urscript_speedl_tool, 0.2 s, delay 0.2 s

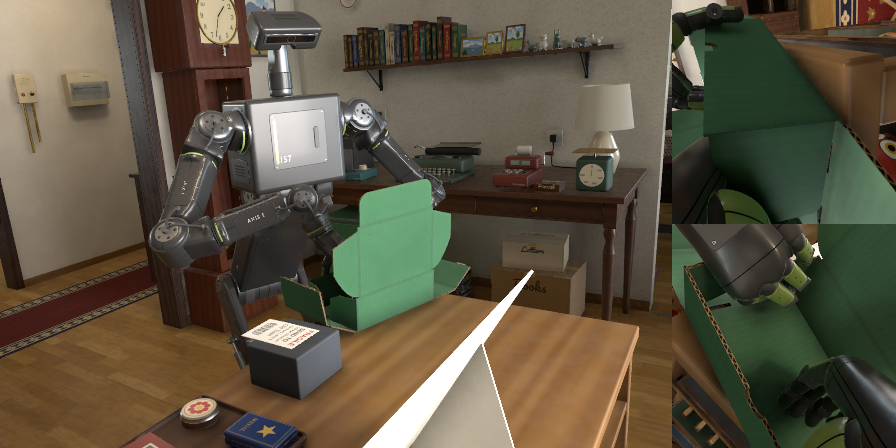R -20 454 1178, -15 99 7, 91 17 -37, 59, tips 15 9 125, 21 84 125, 4 83 126, -12 82 122, -27 83 109. L 148 456 1201, 50 56 -66, 79 1 61, 0, tips 14 -39 124, 21 -51 126, 4 -51 123, -13 -51 122, -28 -48 109. Base. Camera 490, -2 25 97, 100 7 0

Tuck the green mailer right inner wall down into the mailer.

speedl(in_tool([-0.042, -0.037, -0.169, -0.18, -0.09, -0.27]), a=5) # right
rq_move(148) # right
set_thumb([-0.004, -0.047, 0.005]) # right
set_index([0.000, -0.013, 0.001]) # right
set_middle([0.000, -0.010, 0.001]) # right
set_ring([0.000, 0.000, 0.000]) # right
set_little([0.000, 0.000, 0.000]) # right
speedl(in_tool([0.000, 0.000, 0.000, 0.00, 0.00, 0.00]), a=5) # left
rq_move(255) # left
set_thumb([0.000, 0.000, 0.000]) # left
set_index([0.000, 0.000, 0.000]) # left
set_middle([0.000, 0.000, 0.000]) # left
set_ring([0.000, 0.000, 0.000]) # left
set_little([0.000, 0.000, 0.000]) # left
set_base([0.000, 0.000, 0.00])
